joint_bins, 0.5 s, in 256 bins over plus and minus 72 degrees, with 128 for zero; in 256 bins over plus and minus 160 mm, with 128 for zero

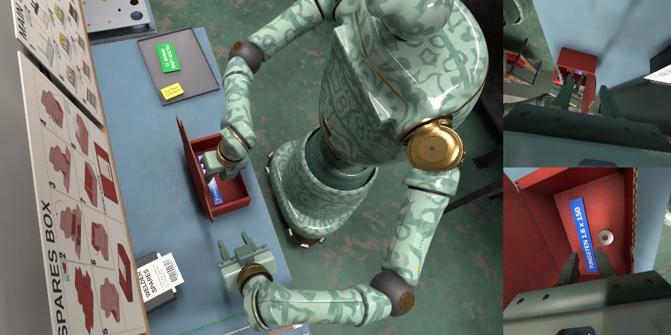R joints 72 -4 -66 81 86 -128 22, 528 68 47, 26 1 -97, -97 -5 -26, 33. L joints 60 52 -32 86 141 -107 -28, 544 267 143, 4 -74 -67, 100 6 -1, 46. Torso joints 243. Base. Camera 649 414 993, -22 -34 -92, -94 31 11

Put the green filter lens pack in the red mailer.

135 155 132 159 165 109 149 85 128 128 128 128 128 128 128 107 128 128 128 128
